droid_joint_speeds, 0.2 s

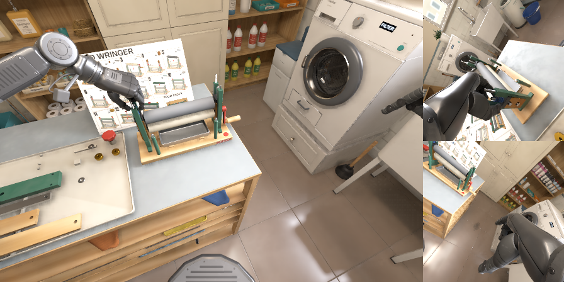R joints 75 101 -51 122 103 -72 4, 330 -400 1163, 0 0 -100, 94 34 -1, 71, tips 15 -12 123, 15 106 124, 6 43 75, -10 40 66, -22 39 59. L joints 86 54 -82 85 112 -63 -65, 531 242 1044, 25 3 -97, -8 100 1, 11, tips 15 -28 124, 15 -66 125, 6 -43 74, -10 -40 66, -22 -39 60. Torso joints 350. Base. Head 0 50. Camera 72 -1 1437, 64 0 -77, 0 -100 0

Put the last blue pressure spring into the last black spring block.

[-0.02, -0.41, 0.25, 0.22, -0.40, -0.24, 0.66, 0.40, 0.000, 0.070, 0.010, 0.000, -0.035, 0.009, 0.000, 0.000, 0.000, 0.000, 0.000, 0.000, 0.000, 0.000, 0.000, 0.25, -0.02, 0.13, -0.03, 0.05, -0.31, 0.15, 0.88, 0.000, 0.000, 0.000, 0.000, 0.000, 0.000, 0.000, 0.000, 0.000, 0.000, 0.000, 0.000, 0.000, 0.000, 0.000, 0.000, 0.000, 0.000, 0.00, 0.00, 0.00]
